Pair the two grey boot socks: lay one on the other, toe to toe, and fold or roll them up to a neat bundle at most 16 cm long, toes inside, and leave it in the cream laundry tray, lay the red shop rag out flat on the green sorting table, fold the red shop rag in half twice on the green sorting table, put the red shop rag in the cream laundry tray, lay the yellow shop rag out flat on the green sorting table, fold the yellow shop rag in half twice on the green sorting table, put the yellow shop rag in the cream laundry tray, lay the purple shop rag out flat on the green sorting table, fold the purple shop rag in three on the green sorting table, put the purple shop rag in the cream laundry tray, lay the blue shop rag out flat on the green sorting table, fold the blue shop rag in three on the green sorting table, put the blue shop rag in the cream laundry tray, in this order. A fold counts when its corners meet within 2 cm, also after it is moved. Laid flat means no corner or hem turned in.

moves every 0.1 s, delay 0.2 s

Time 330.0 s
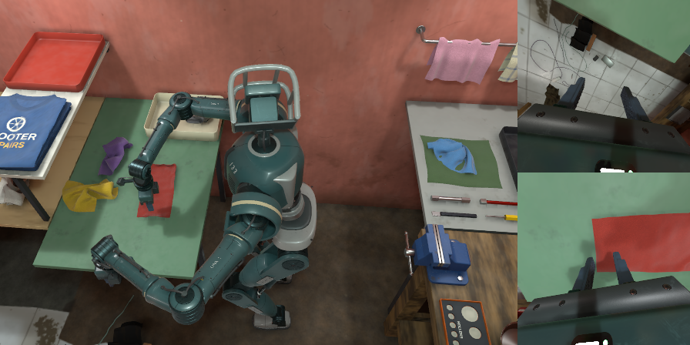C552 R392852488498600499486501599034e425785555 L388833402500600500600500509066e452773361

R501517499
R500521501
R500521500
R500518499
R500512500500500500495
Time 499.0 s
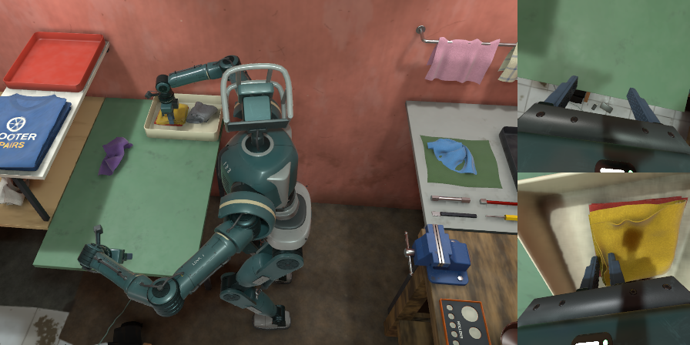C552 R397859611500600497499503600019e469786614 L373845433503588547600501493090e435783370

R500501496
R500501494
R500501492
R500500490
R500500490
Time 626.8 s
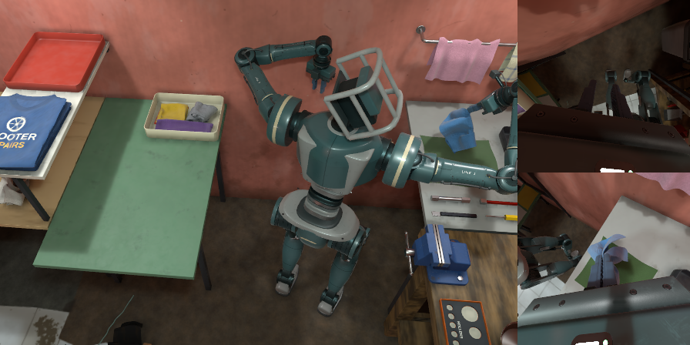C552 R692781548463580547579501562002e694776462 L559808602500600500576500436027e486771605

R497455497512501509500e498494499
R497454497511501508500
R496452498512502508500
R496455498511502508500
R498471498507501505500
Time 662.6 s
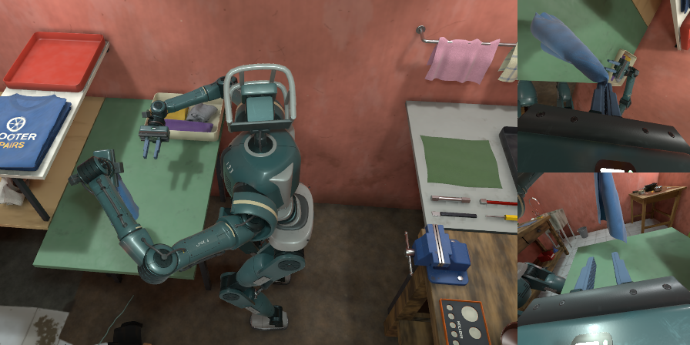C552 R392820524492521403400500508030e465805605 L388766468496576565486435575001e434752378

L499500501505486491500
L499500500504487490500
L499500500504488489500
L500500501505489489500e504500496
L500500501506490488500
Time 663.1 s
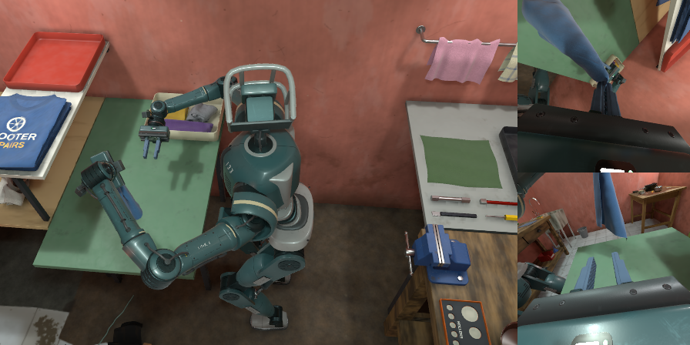C552 R392820524492521403400500508030e465805605 L387766468492571570457434562001e437753375

L499499501507490488500
L499500500507490487500
L500500500506490487500
L500500501506490488500
L499500501506490488500
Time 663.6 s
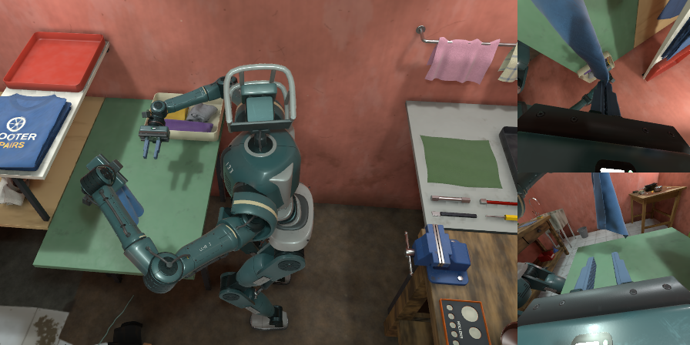C552 R392820524492521403400500508030e465805605 L387766468493565576432441544001e438755373

L499501501506490487500
L499501501506490487500e505501495
L500500501506490488500
L500499500506490488500
L499500500506490488500
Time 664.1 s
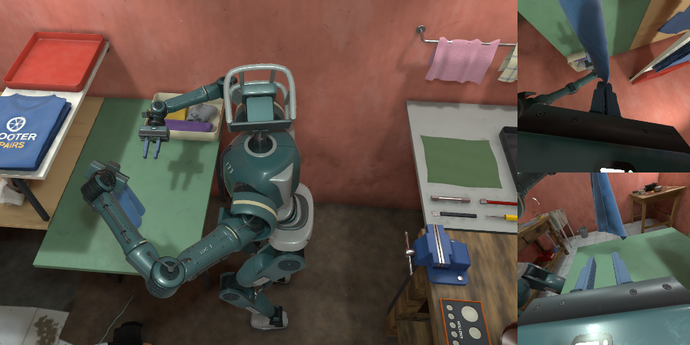C552 R392820524492521403400500508030e465805605 L386766469492558581414455524001e440756371

L499501501506490487500
L500501501506490487500
L500500500507490488500
L499500500507490488500
L499500500506490487500
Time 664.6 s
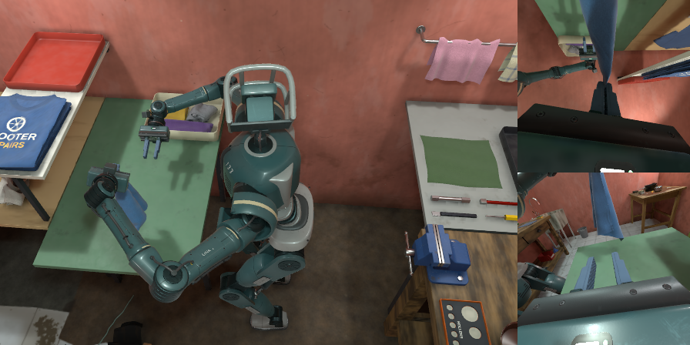C552 R392820524492521403400500508030e465805605 L386766469489550586403475502001e442758369

L499500501506491487500
L500500501506491489500
L500501500503494493500
L500500500e503496499
hold
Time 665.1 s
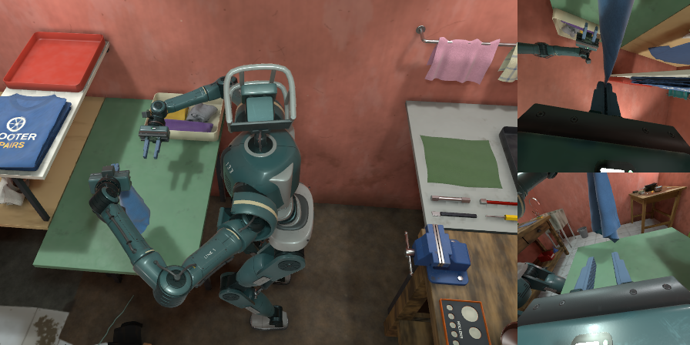C552 R392820524492521403400500508030e465805605 L386766470484543589401498483001e444759366

hold
hold
hold
hold
hold
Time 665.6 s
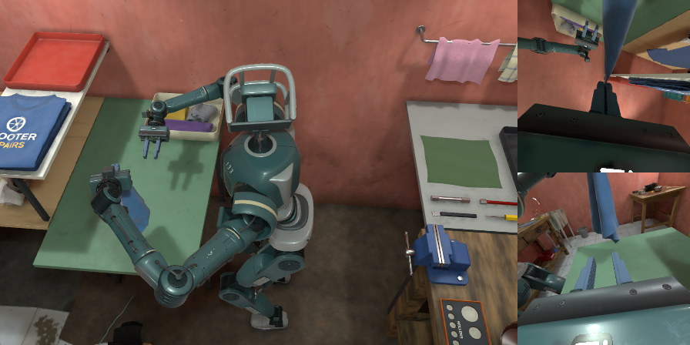C552 R392820524492521403400500508030e465805605 L386766470483542589402500481001e445758366

hold
hold
hold
hold
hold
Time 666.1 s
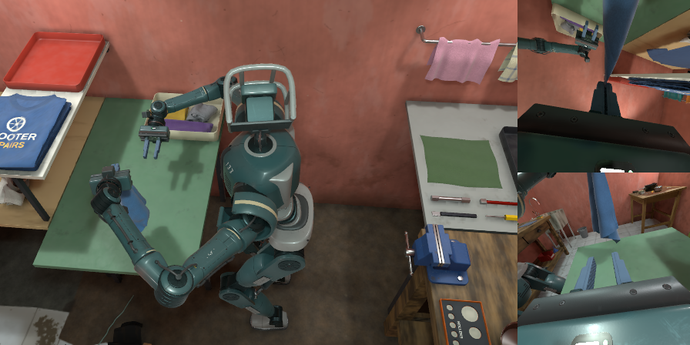C552 R392820524492521403400500508030e465805605 L386766470483543589402500481001e445758366

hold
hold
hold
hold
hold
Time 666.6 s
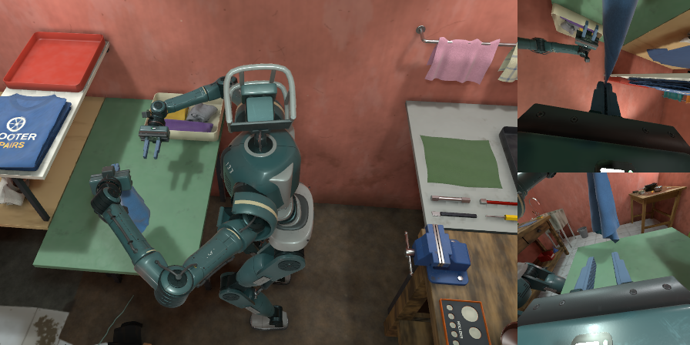C552 R392820524492521403400500508030e465805605 L386766470483543589402500481001e445758366

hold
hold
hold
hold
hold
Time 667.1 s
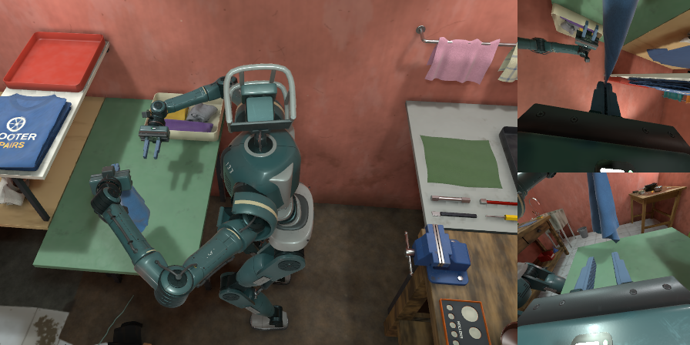C552 R392820524492521403400500508030e465805605 L386766470483543589402500481001e445758366

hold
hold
R488501493500493500500
R476502487500486500500
R471503482500483500500
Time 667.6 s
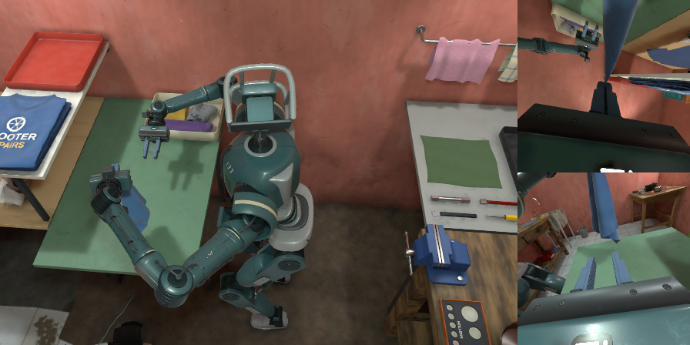C552 R392820524492521403400500508030e465805605 L386766470483543589402500481001e445758366

R472503483500484501500
R474502484500485501500e453499450
R475503486501486500500e456495445
R479503489501489500500
R486501492500493500500
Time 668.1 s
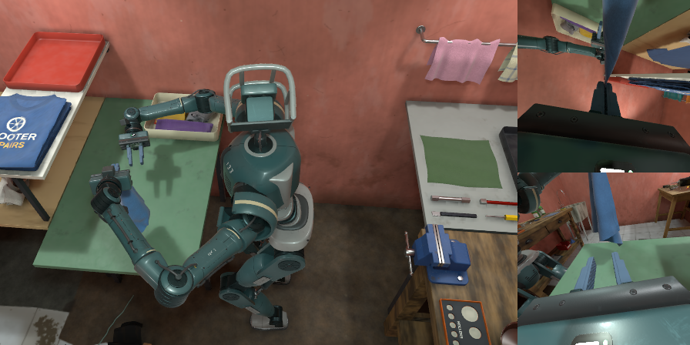C552 R378821515519520404402499480030e441807584 L386766470483543589402500481001e445758366

R488502495500495500500
R489502496501495500500
R493500495501496500500
hold
R499500501500500500500
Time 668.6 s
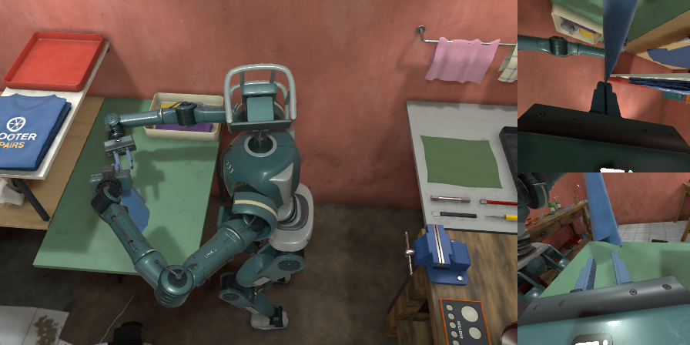C552 R371822511534521408406500465030e426800559 L386766470483543589402500481001e445758366

hold
hold
hold
hold
hold
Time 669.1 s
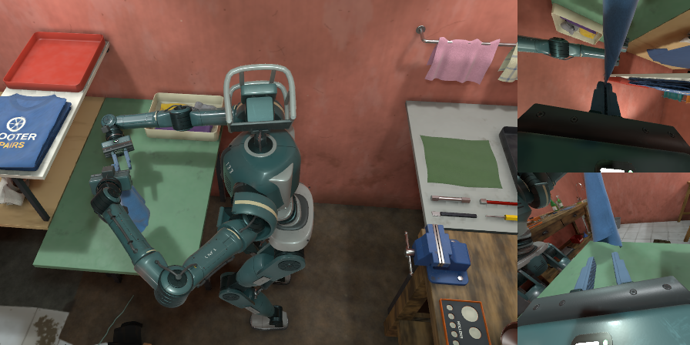C552 R370822510535521409407500464030e424797552 L386766470483543589402500481001e445758366

hold
hold
R503501499 L503500501501505500500
R509500499500501500500 L507500501501511500500e489513504
R512499500500502500500 L508501502500514499500e486515506
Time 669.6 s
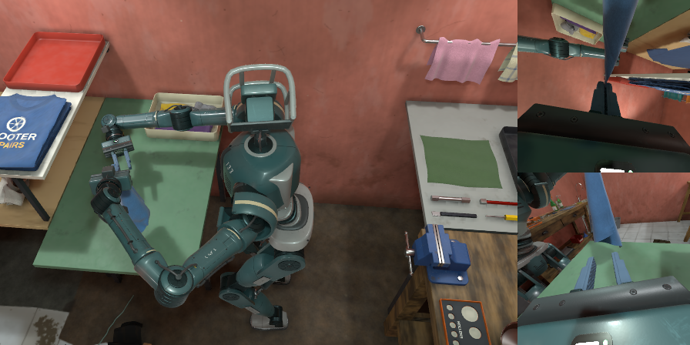C552 R370822510535521409407500464030e424797552 L386766470484542589402500482001e445758366

R512498500 L508500502500514499500e486512508
R511498499500502500500 L508500502500514500500e486512509
R511498499 L508500502500514500500e485514510
R511498500499501500500 L508501503500514500500e485513511
R511499499499501500500 L508501502500514500500e486511512
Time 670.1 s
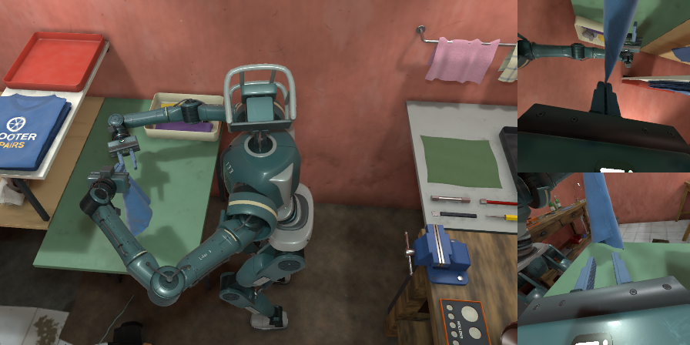C552 R376821510533521408406500467030e431805569 L390766470506542591400500507001e439764369

R511499499500502500500 L508500502500514500500e486511513
R511499499 L509500502500514500500e485511515
R511498499500501500500 L508500502500513500500e486510515
R511499499500501499500 L508501502500513500500e486512516
R511498500500502500500 L508500502500514500500e486509518
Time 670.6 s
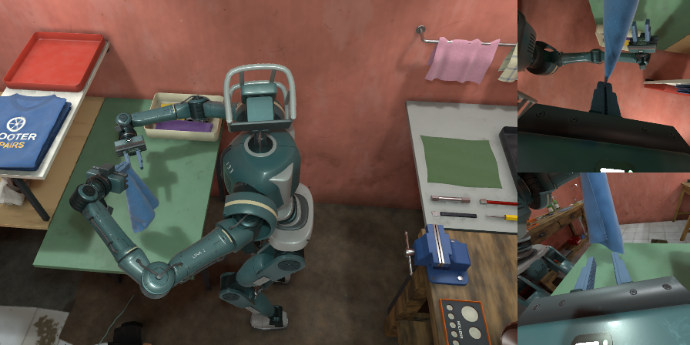C552 R382821509530521407405500469030e437808578 L395766472529542586405500532001e431771376

R511498500 L508500502500514500500e487509518
R511498499499501500500 L508500502500514500500e488506518
R511498498499501500500 L508501502500514500500
R511499499500502500500 L508500502500514500500
R510499500 L508500502500513500500
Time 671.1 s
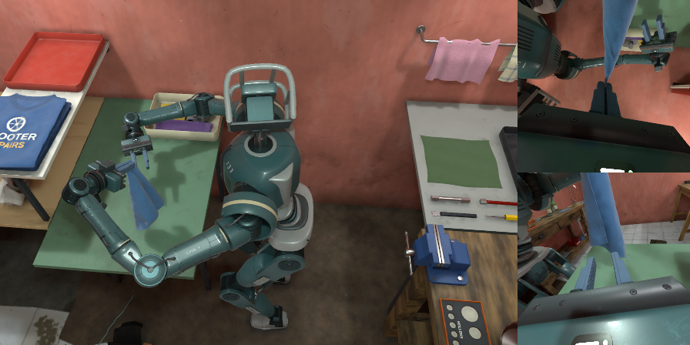C552 R387820509528521406404500471030e442810584 L399766473549542576416500554001e423775385

R506499500 L505500502500508500500
hold
hold
hold
hold
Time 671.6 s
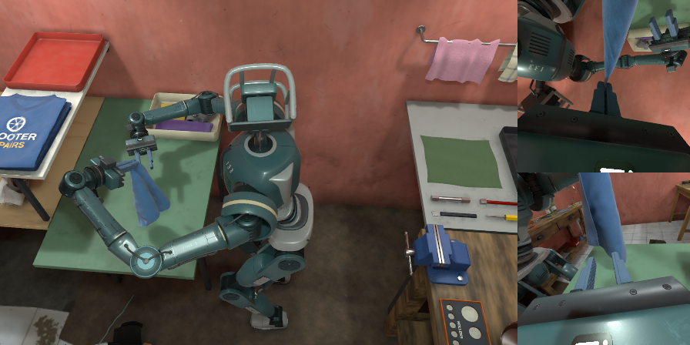C552 R391819509526521406404500473030e446811588 L401766473560542568425500566001e420775391

hold
hold
hold
hold
hold
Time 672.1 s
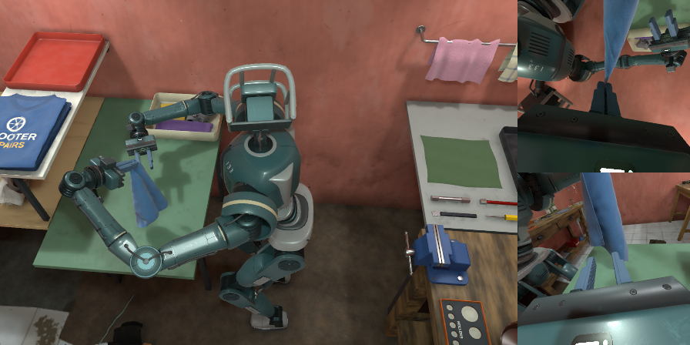C552 R391819509527521406404500473030e446811588 L401766473560542568425500566001e420775391

hold
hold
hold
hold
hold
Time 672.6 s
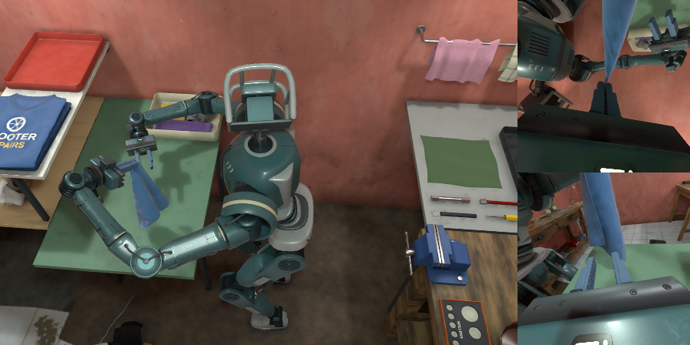C552 R391819509527521406404500473030e446811588 L401766473560542568425500566001e420775391

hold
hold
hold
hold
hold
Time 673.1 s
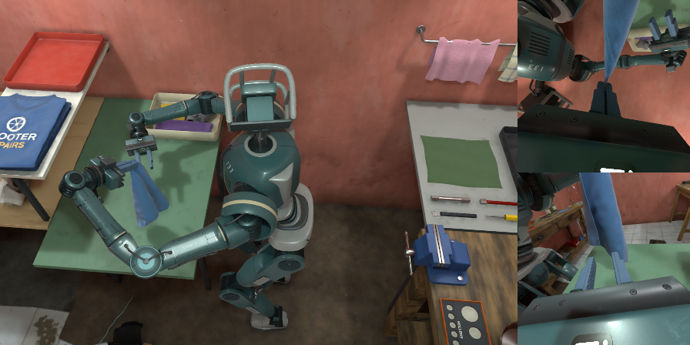C552 R391819509527521406404500473030e446811588 L401766473560542568425500566001e420775391

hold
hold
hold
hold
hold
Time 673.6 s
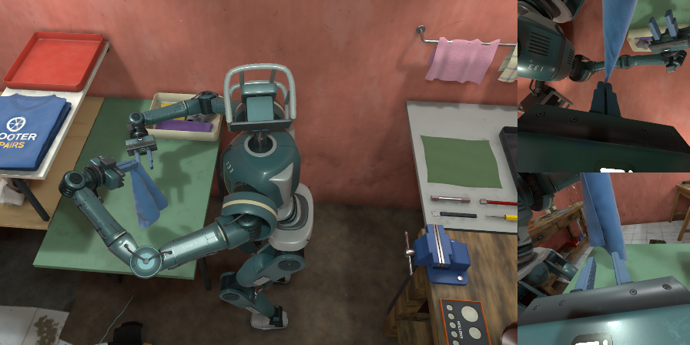C552 R391819509527521406404500473030e446811588 L401766473560542568425500566001e420775391

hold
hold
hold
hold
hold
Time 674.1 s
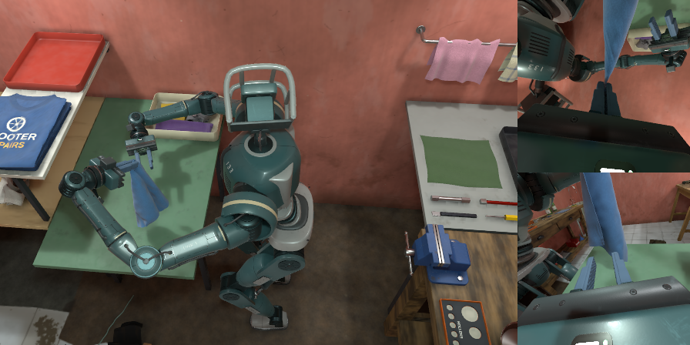C552 R391819509527521406404500473030e446811588 L401766473560542568425500566001e420775391

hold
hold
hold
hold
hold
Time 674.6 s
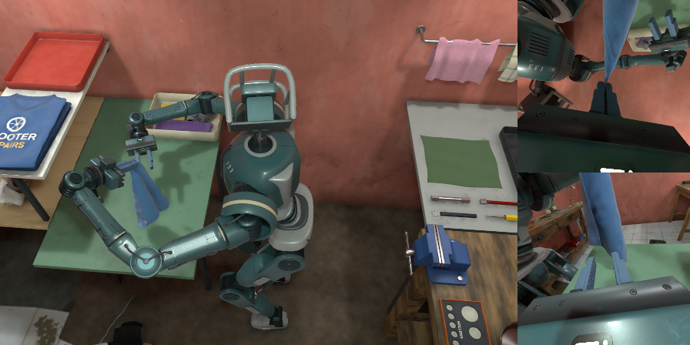C552 R391819509527521406404500473030e446811588 L401766473560542568425500566001e420775391

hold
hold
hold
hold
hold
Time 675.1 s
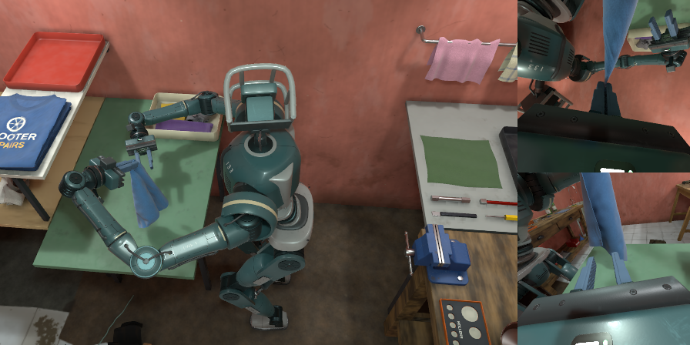C552 R391819509527521406404500473030e446811588 L401766473560542568425500566001e420775391

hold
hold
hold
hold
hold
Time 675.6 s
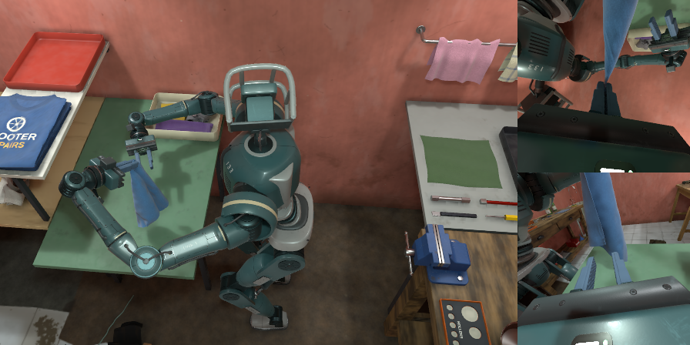C552 R391819509527521406404500473030e446811588 L401766473560542568425500566001e420775391

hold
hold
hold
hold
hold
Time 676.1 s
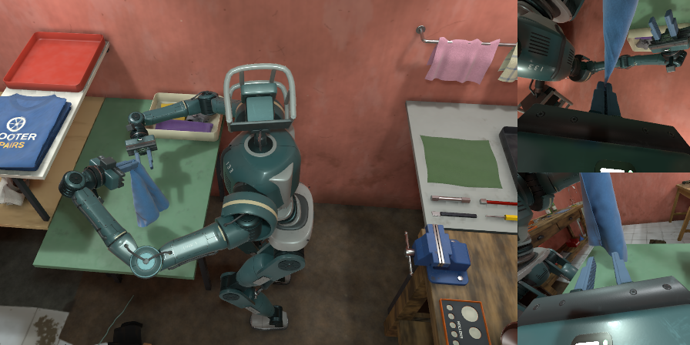C552 R391819509527521406404500473030e446811588 L401766473560542568425500566001e420775391

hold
R505500488500494500503
R510500476500487500504
R512500469500483500500 L500500499
R511500472500484500500
R508500483500490500500
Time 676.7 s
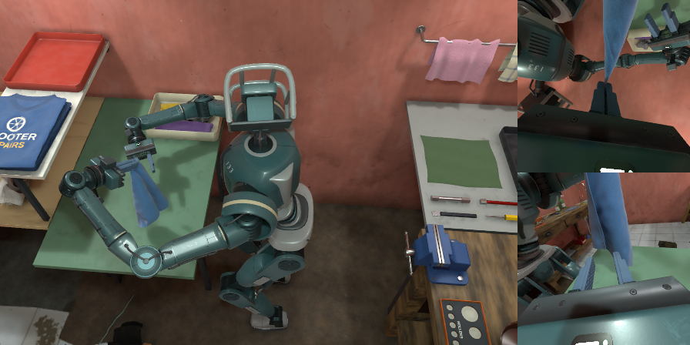C552 R393819502538521410408500461034e442811583 L401766473560542568425500566001e420775391

hold
R500500500
hold
hold
hold
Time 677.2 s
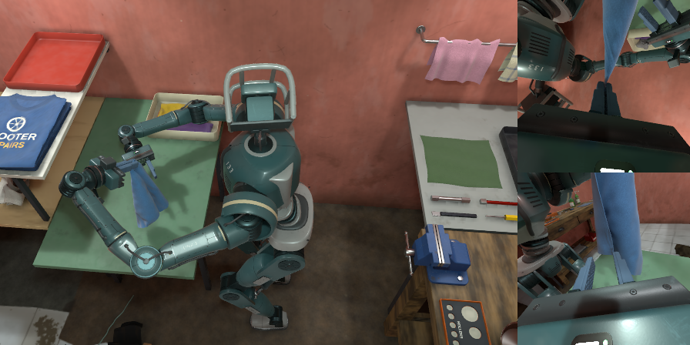C552 R396819496549521415413500450034e437811575 L401766473560542568425500566001e420775391

hold
hold
hold
hold
hold
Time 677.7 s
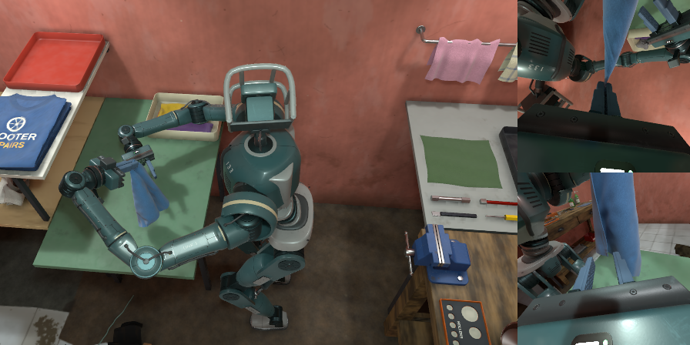C552 R396819496548521415413500450034e437811575 L401766473560542568425500566001e420775391

hold
hold
hold
hold
hold
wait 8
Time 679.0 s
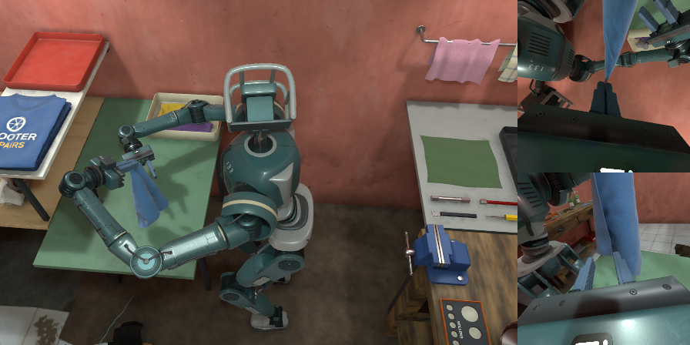C552 R396819496548521415413500451034e437811575 L401766473560542568425500566001e420775391

hold
hold
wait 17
R501502492500497500500
R501504484500494500500
R503504480500494500500
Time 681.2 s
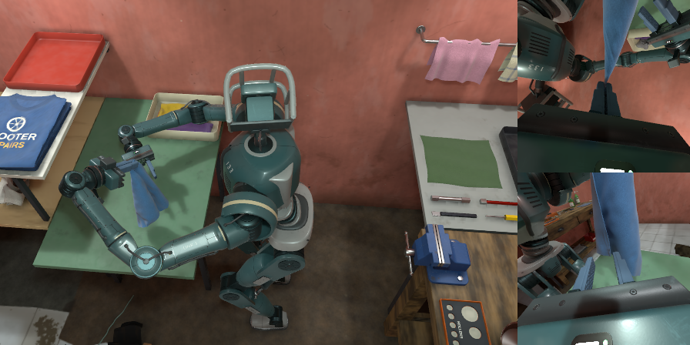C552 R396819496549521415413500450034e437811575 L401766473560542568425500566001e420775391

R505504483500495500500e493498488
R508504485
R510503486500499500493
R510503489
R507502493
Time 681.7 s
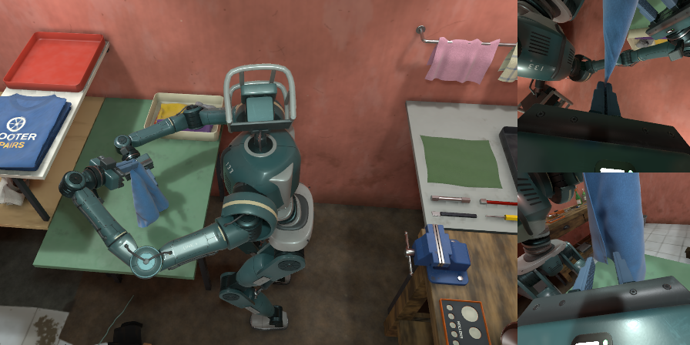C552 R399822487556520419418500443034e433811568 L401766473560542568425500566001e420775391

hold
hold
R500500500
R500500500500500500473
hold
hold
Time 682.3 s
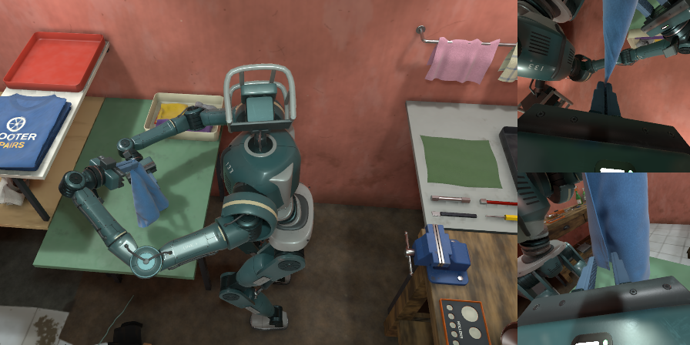C552 R401822484556520420418500443027e434812568 L401766473560542568425500566001e420775391

hold
hold
hold
hold
hold
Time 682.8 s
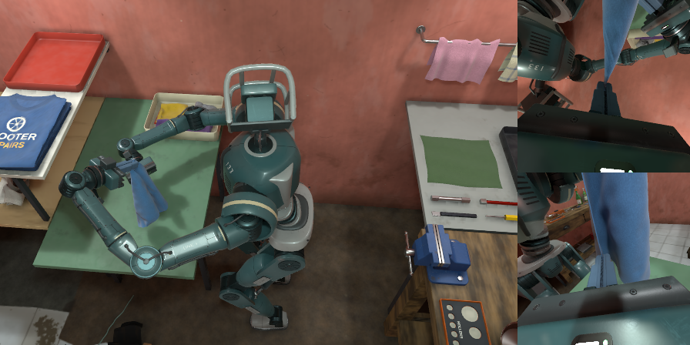C552 R401822484556520420418500443002e434812568 L401766473560542568425500566001e420775391

hold
hold
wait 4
R496495512505505502500 L496504498500495499500
R492490524510510505500 L491508496501491499500
R489487529512511506500 L489510495501489499500
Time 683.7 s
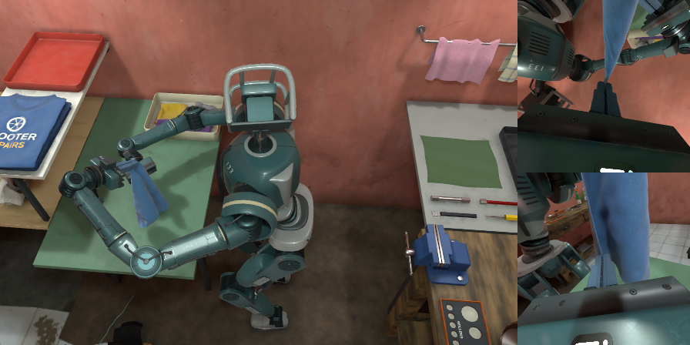C552 R401822484556520420418500443002e434812568 L401766473560542568425500566001e420775391

R488487527511511506500 L488510495501488499500
R487487526511511506500 L486510495501488499500e507513486
R487486525512511506500e508476523 L486510495501488499500e507514488
R486486524513511504500 L485511495501488500500
R485486523513511503500 L485511494502488500500
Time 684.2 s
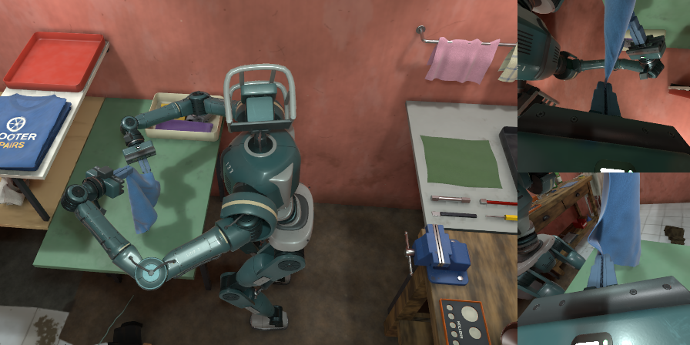C552 R396816498537541417408500460002e438804582 L395771471546539580413500550001e424780384

R485486522513510503500 L484511494502489499500
R483485522513510503500 L483512494502489499500
R482485521514510503500 L482512495502489499500
R482485518514510503500 L481513495502489500500
R481484515514510503500 L480513495501489500500
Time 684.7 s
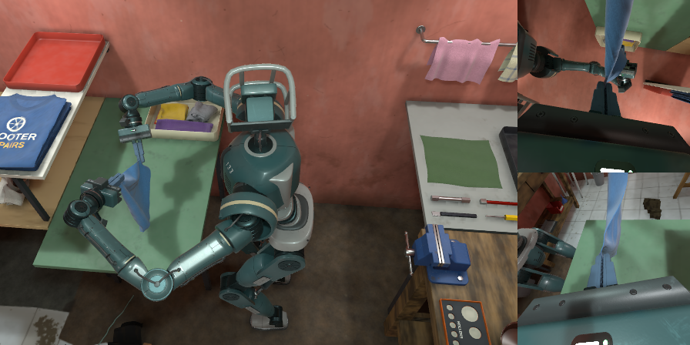C552 R388808510518562424402501478002e440791589 L387777468529536589405500531001e428785378

R480484512514509502500 L480513495500489500500
R479484511515508501500 L479513496500489500500
R479483510516507501500e489471483 L478513497500488500500
R478482509516507501500e488468479 L476514498500488500500
R479482507515507501500 L478513498500490500500
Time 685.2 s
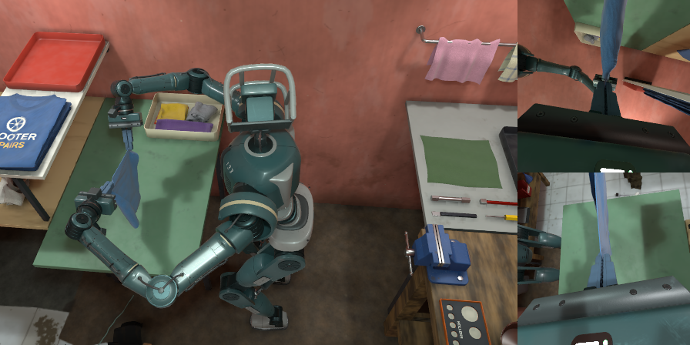C552 R377799518504580441400501495002e436779586 L377784466511534593401500511001e431788375

R486489504509505500500 L486508498500494500500
R495496502 L495504499500497500500
L499500499
hold
hold
